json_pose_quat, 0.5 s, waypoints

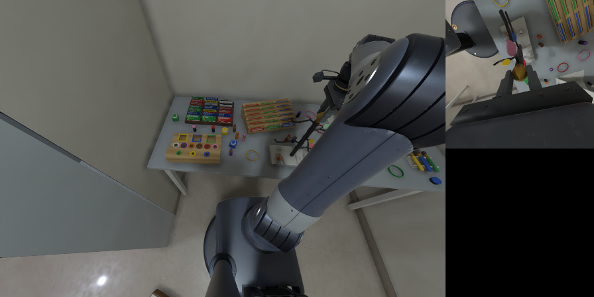R 422 -236 329, 0 -1 -100, 99 -15 0, 31. Base. Camera 11 152 742, 54 -1 -84, -1 -100 0
{"arm": {"position": [0.422, -0.236, 0.329], "rotation": [0.003, 0.757, 0.653, -0.002], "gripper": 0.031}, "base": [0.000, 0.000, 0.000]}

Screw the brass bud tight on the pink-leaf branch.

{"arm": {"position": [0.422, -0.236, 0.328], "rotation": [0.003, 0.978, 0.209, 0.000], "gripper": 0.025}}
